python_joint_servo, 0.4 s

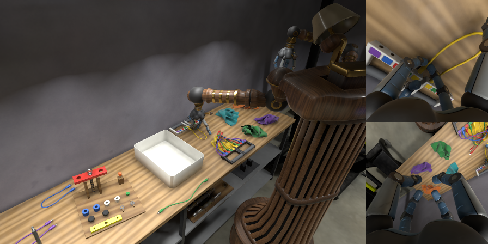R joints 47 107 -70 113 113 -101 36, 569 -154 526, 0 0 -100, 81 58 0, 44, tips 0 -32 178, 31 0 179, 0 31 178, -32 0 179. L joints 57 83 -117 84 85 -62 58, 689 444 18, -1 0 -100, -88 -47 1, 163, tips 0 148 155, 11 2 179, 0 -34 132, -11 1 179. Torso joints 397. Base. Camera -905 1088 1170, 80 -26 -54, -28 -96 5
right.servo_j([0.820, 1.859, -1.219, 1.975, 1.976, -1.759, 0.626])
right.gripper.move(0.044)
right.move_thumb(0.000, -0.032, 0.178)
right.move_index(0.031, 0.000, 0.179)
right.move_middle(0.000, 0.031, 0.178)
right.move_ring(-0.032, 0.000, 0.179)
left.servo_j([0.995, 1.446, -2.048, 1.468, 1.484, -1.087, 1.013])
left.gripper.move(0.163)
left.move_thumb(0.000, 0.148, 0.155)
left.move_index(0.011, 0.002, 0.179)
left.move_middle(0.000, -0.034, 0.132)
left.move_ring(-0.011, 0.001, 0.179)
torso.move(0.397)
base.move(0.000, 0.000, 0.000)

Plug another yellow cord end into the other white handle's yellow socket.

right.servo_j([0.818, 1.859, -1.221, 1.972, 1.975, -1.759, 0.624])
left.servo_j([0.984, 1.438, -2.038, 1.425, 1.493, -1.090, 0.980])
left.move_index(-0.004, -0.004, 0.169)
left.move_middle(0.000, -0.034, 0.133)
left.move_ring(0.005, -0.003, 0.169)
